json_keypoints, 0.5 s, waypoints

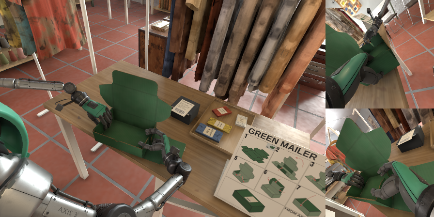R 468 -248 77, -14 97 -19, 99 15 4, 51, tips 20 14 124, 23 82 125, 8 79 125, -9 40 65, -21 39 58. L 446 -22 32, 4 -23 -97, -14 96 -23, 4, tips 16 -44 122, 21 -62 124, 4 -62 124, -12 -63 121, -27 -66 109. Base. Camera 26 -529 714, 68 32 -66, 49 -87 7
{"right": {"points": [483.9, -364.8, 99.0, 432.2, -253.3, 75.3, 502.8, -242.8, 78.2], "thumb": [19.9, 14.0, 124.5], "index": [23.4, 81.5, 125.4], "middle": [7.7, 79.3, 124.5], "ring": [-9.5, 40.5, 64.5], "little": [-20.9, 39.2, 58.1]}, "left": {"points": [441.0, 4.8, 148.7, 444.0, -11.1, 29.2, 447.2, -33.8, 34.6], "thumb": [16.0, -43.7, 121.9], "index": [20.8, -62.2, 124.0], "middle": [4.4, -62.2, 124.1], "ring": [-12.4, -62.5, 120.9], "little": [-27.2, -66.1, 108.7]}, "base": [0.0, 0.0, 0.000]}

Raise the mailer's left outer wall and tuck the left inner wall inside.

{"right": {"points": [483.6, -363.5, 93.3, 429.9, -252.2, 70.3, 503.8, -241.2, 72.6], "thumb": [15.3, 12.3, 124.3], "index": [23.3, 81.2, 125.4], "middle": [6.0, 82.1, 125.2], "ring": [-9.5, 40.5, 64.7], "little": [-20.6, 39.3, 58.2]}, "left": {"points": [445.1, -9.3, 149.1, 446.2, -14.4, 28.8, 449.2, -34.0, 31.4], "thumb": [18.0, -65.7, 110.9], "index": [20.4, -49.2, 118.8], "middle": [4.8, -55.9, 120.8], "ring": [-11.4, -57.6, 118.9], "little": [-27.1, -63.7, 108.5]}, "base": [0.0, 0.1, 0.000]}
